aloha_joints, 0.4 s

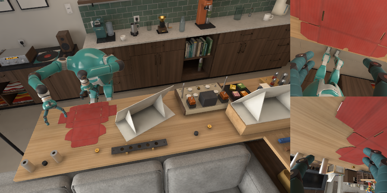R joints 125 52 -73 69 87 -61 -86, 750 -68 957, 53 33 -78, -66 74 -13, 108, tips 0 -63 146, 12 62 147, -12 62 147. L joints 135 61 -79 86 -62 99 -10, 525 127 967, -14 -9 -99, 39 -92 3, 108, tips 0 63 146, 12 -62 147, -12 -62 147. Torso joints 326. Base. Camera 1511 638 1854, -73 -5 -68, 0 100 -7
[2.352, 1.070, -1.381, 1.499, -1.083, 1.735, -0.167, 0.86, 0.000, 0.063, 0.146, 0.012, -0.062, 0.147, -0.012, -0.062, 0.147, 2.179, 0.907, -1.279, 1.212, 1.526, -1.068, -1.502, 0.85, 0.000, -0.063, 0.146, 0.012, 0.062, 0.147, -0.012, 0.062, 0.147, 0.326, 0.000, 0.000, 0.000]

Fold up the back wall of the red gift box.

[2.285, 1.103, -1.414, 1.239, -0.947, 1.745, 0.117, 0.64, 0.000, 0.052, 0.146, 0.012, -0.043, 0.147, -0.012, -0.043, 0.147, 2.163, 0.915, -1.309, 1.233, 1.524, -1.027, -1.490, 0.64, 0.000, -0.052, 0.146, 0.012, 0.043, 0.147, -0.012, 0.043, 0.147, 0.326, 0.000, 0.000, 0.000]
